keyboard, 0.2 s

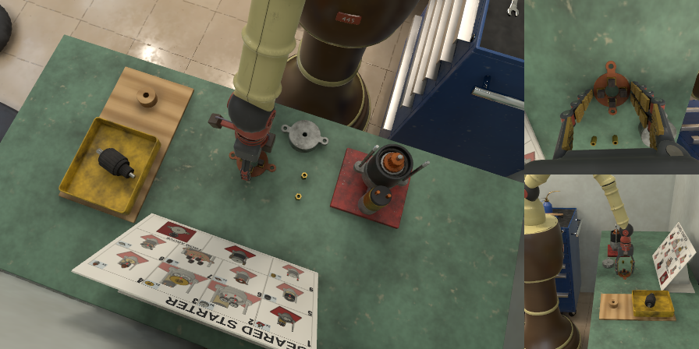R -11 875 294, 0 100 0, 31 0 95, 80. Base. Camera 1741, 1 96 28, 100 -1 0

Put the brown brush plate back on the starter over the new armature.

> r1 x35
